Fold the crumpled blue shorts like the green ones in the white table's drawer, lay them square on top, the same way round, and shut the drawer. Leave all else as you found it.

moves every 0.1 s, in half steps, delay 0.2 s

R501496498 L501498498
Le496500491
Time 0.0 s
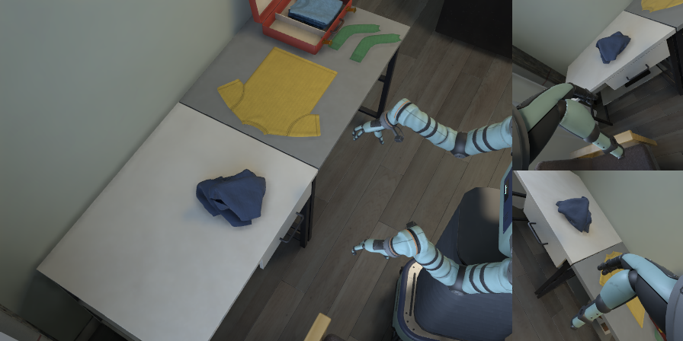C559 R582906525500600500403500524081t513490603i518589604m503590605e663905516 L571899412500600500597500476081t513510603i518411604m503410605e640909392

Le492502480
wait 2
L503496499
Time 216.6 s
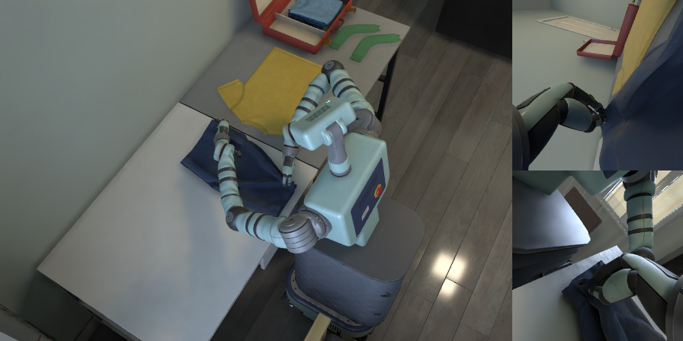C559 R508949505493597475473474407000t513536602i519545604m505545604e554895596 L438949574463573557480554418000t512462602i518454606m503463601e463929458

hold
hold
R500496496
hold
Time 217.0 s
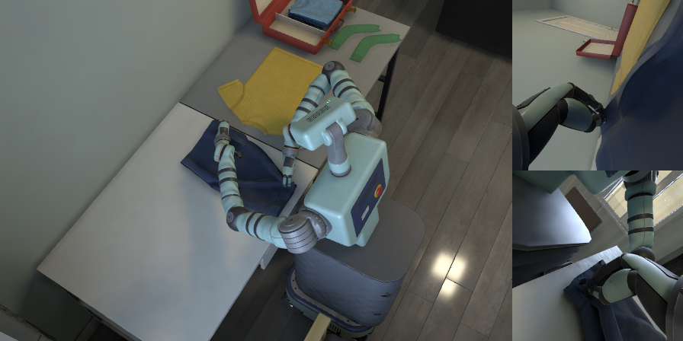C559 R508949506493597475473474407000t513536602i519545604m505545604e555895597 L438949574463573557480554418000t512462602i518454606m503463601e463929458

L500496496
hold
hold
L502496496
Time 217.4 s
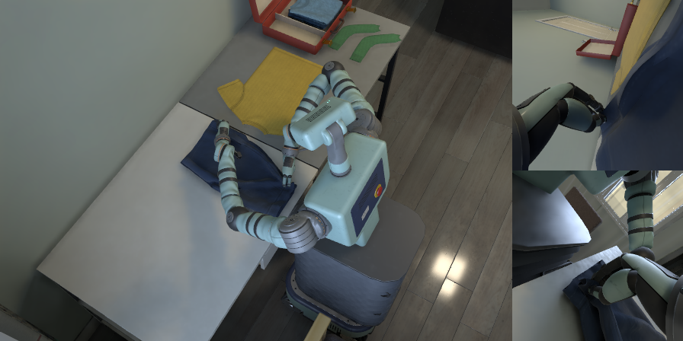C559 R508949505493597475473474407000t513536602i519545604m505545604e555895596 L438949574463573557480554418000t512462602i518454606m503463601e463929458

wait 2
R504500500 L504496500
R508502502 L507496504
R510502503 L509496505
R510502503 L507498504
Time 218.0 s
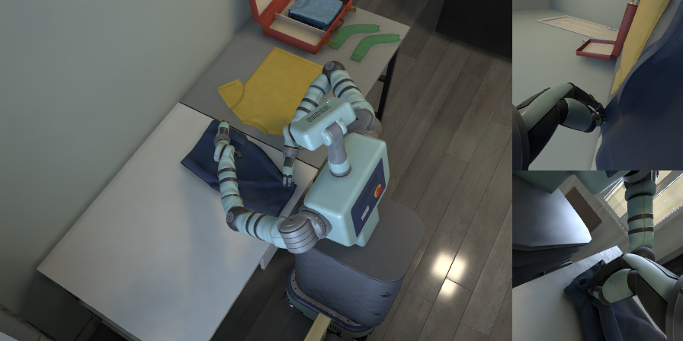C559 R508949506493597475473474407000t513536602i519545604m505545604e556895597 L439950575463573557480554418000t512462602i518454606m503463601e463929459

L504498502
hold
hold
hold
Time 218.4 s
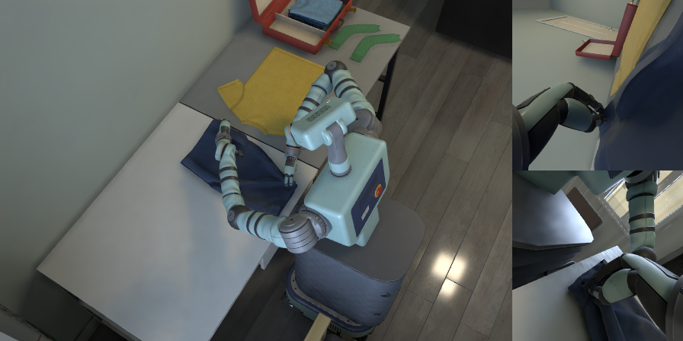C559 R510950507493597475473474407000t513536602i519545604m505545604e557895597 L439950576463573557480554418000t512462602i518454606m503463601e464928460

hold
R500498496
R499498493
L502496496
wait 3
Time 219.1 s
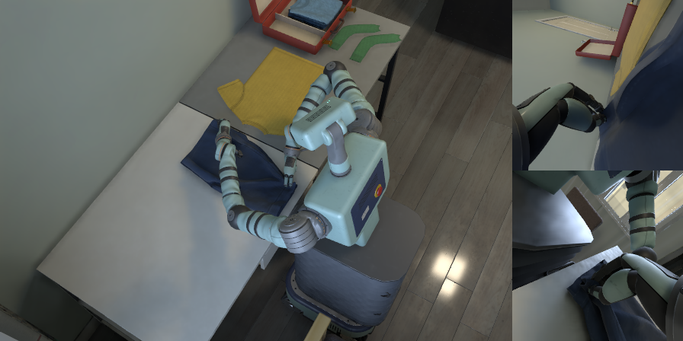C559 R509950506493597475473474407000t513536602i519545604m505545604e556896597 L439950576463573557480554418000t512462602i518454606m503463601e464929460

Rt503525486i497483491 Lt504475486i498522489m500502499
Rt502514493i498492495m499498498 Lt503487494i499512494m500496501
Rt500495500i499505500m499508500 Lt501507501i499497499m499488503
Rt499484502i499512501m499513501 Lt500519503i499488500m499482504
Rt500482502i499512501m500513501 Lt500521502i499488500m500484503
Rm500507501 Li500490500m501488502
Rt500495500i500503500 Lt500505500i500497500
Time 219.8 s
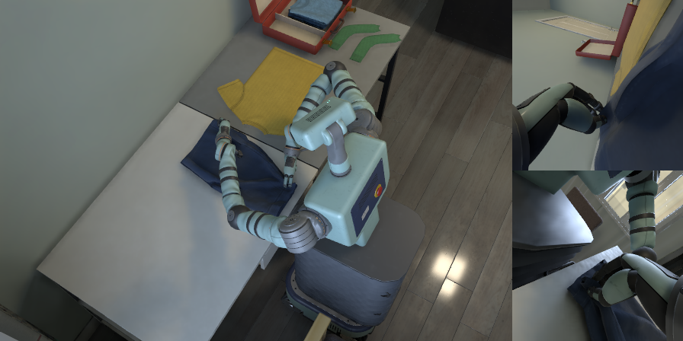C559 R509950506493596475473474407014t513528603i518554605m503555605e556896597 L439950576463573557480554418012t512472604i518446605m502449604e464929460

Rt500499500 Lm501498500
hold
Lt500499500
hold
hold
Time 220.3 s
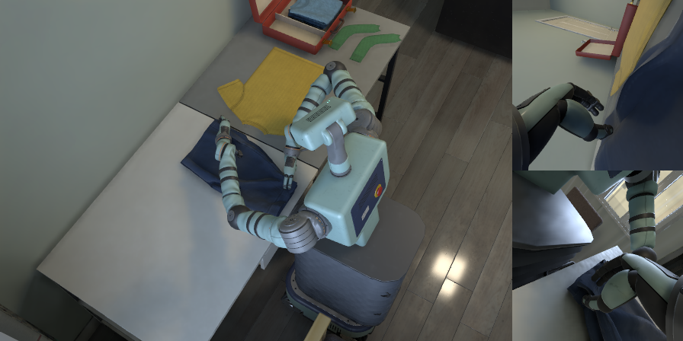C559 R509950506493596475473474407027t513519604i518559605m503559605e556896597 L439950576463573557480554418027t512480605i518441605m504441605e464929460

R507486504 L508482506
R511470513t500497500i500504500m500503500 L513466514t500502500i500498500m500497500
R513454518t500496500m500504500e523458508 L515446506t500504500i500496500m500496500
R514442521t500497500m500503500 L514430491t500502500i500498500m500498500
R510440519t500496500i500504500m500504500 L515430472501500498500t500505500i500496500m500496500e492504482
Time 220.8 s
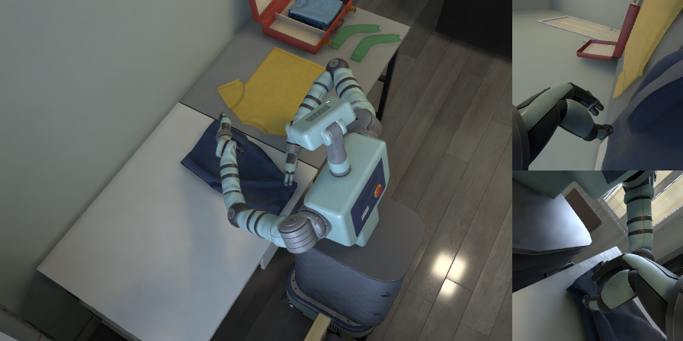C559 R511944509492596475473474407032t512517604i518562605m503562605e560890598 L441943578463573557480554418030t512482605i518439605m504439605e464927462

R506448519500502500500 L517438455500500496500e490512472
R500458521500508500500 L514450440496502491500i500497500e482510461
R500464521501512498500 L513460430491502486500e476504456
R501470519500512500500 L510470426490500485500
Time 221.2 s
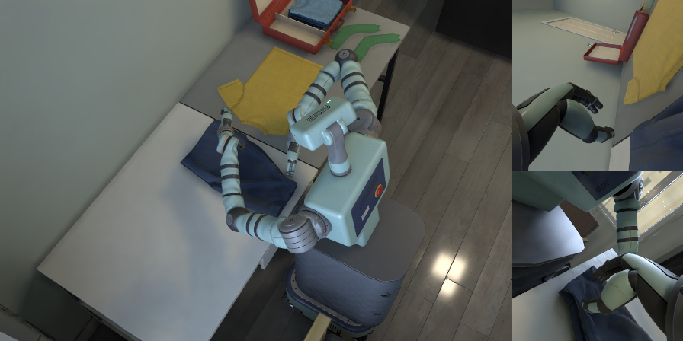C559 R512933515492597475470474408039t512514604i518565605m503565605e568881600 L444930569466575556481553418038t512486605i518435605m504435605e462929455

R501474519500512500500 L506474424490500485500
R500478518500510500500 L503478422491502486500
R499482515500510500500 L501480421491502486500
R498484512500510500500e517500498 L499484420491502486500
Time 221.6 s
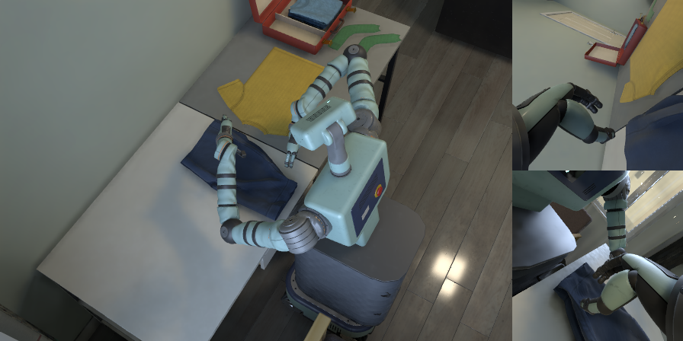C559 R512928519490597476462474411039t512514604i518565605m503566605e575876600 L446925553474582551486549414039t512487605i518435605m504435605e457930444

R499484511500510500500e520514501 L497486421493500487500
R499486511500510500500e518518500 L495488420493500487500
R497488510500508500500e513518500 L493490419493502487500
R497488510502508501500e508510498 L493488419492502489500
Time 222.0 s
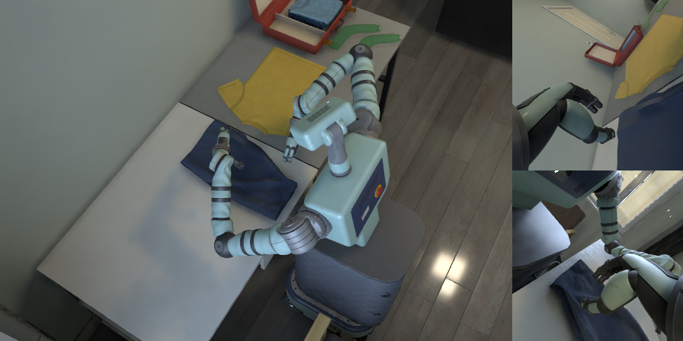C559 R512925523488597477456474414039t512514604i518566605m503566605e580878600 L446922535482587547490546412039t512487605i518435605m504435605e452928430

R498492508502508501500e509506500 L492492421492500489500
R496492507500508500500e504502497 L490494420492500489500
R496492507500506500500e504502500 L489494419494502490500
R497492505500506500500e503496499 L489494419494502490500
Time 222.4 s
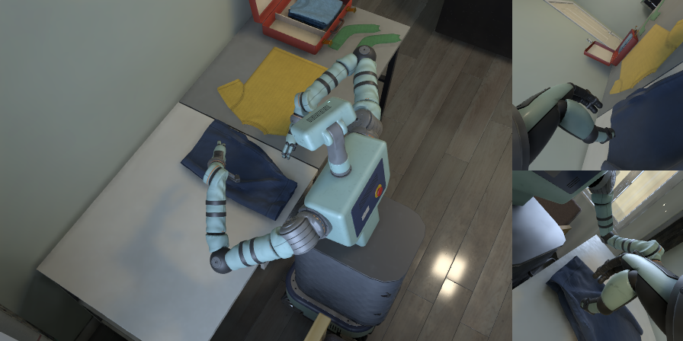C559 R511923525487597478450474417039t512514604i518566605m503566605e583878600 L444921518489590542493542409039t512487605i518435605m504435605e451924414

R497494505500508500500e503500499 L488496421494500490500
R494494506500508500500e503496499 L488492421496500491500
R495498504500506500500 L489498422494500490500
R495494504500506500500 L488496421493500492500e519480435
